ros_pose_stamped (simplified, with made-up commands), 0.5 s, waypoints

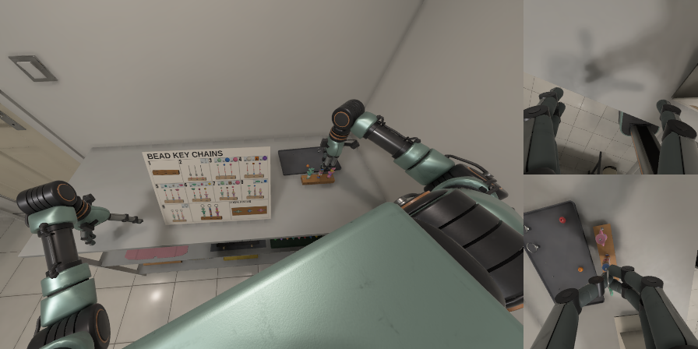R 408 -461 932, 0 0 -100, -88 48 0, 0, tips 0 -6 145, 12 4 146, -12 4 146. L 522 340 876, 0 0 -100, 0 -100 0, 126, tips 0 75 145, 12 -74 147, -12 -74 147. Base. Camera 119 -33 1486, 52 -26 -81, -44 -90 0
right_pose: {position: {x: 0.4081, y: -0.4607, z: 0.9319}, orientation: {x: -0.509, y: 0.861, z: 0.002, w: 0.000}}
right_gripper: {position: 0.0000}
right_thumb: {thumb_x: 0.0000, thumb_y: -0.0058, thumb_z: 0.1449}
right_index: {index_x: 0.0115, index_y: 0.0041, index_z: 0.1461}
right_middle: {middle_x: -0.0115, middle_y: 0.0042, middle_z: 0.1462}
left_pose: {position: {x: 0.5223, y: 0.3396, z: 0.8760}, orientation: {x: -1.000, y: 0.000, z: 0.001, w: 0.001}}
left_gripper: {position: 0.1261}
left_thumb: {thumb_x: 0.0000, thumb_y: 0.0751, thumb_z: 0.1454}
left_index: {index_x: 0.0115, index_y: -0.0741, index_z: 0.1465}
left_middle: {middle_x: -0.0115, middle_y: -0.0741, middle_z: 0.1465}
base: {forward: 0.0000, left: 0.0000, turn_left: 0.000}

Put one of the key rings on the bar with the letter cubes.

right_pose: {position: {x: 0.4103, y: -0.4654, z: 0.9293}, orientation: {x: -0.509, y: 0.861, z: 0.002, w: 0.000}}
right_thumb: {thumb_x: 0.0000, thumb_y: 0.0012, thumb_z: 0.1417}
right_index: {index_x: 0.0115, index_y: -0.0007, index_z: 0.1443}
right_middle: {middle_x: -0.0115, middle_y: -0.0007, middle_z: 0.1443}
left_pose: {position: {x: 0.5223, y: 0.3397, z: 0.8760}, orientation: {x: -1.000, y: 0.000, z: 0.001, w: 0.001}}
base: {forward: -0.0001, left: 0.0000, turn_left: 0.000}
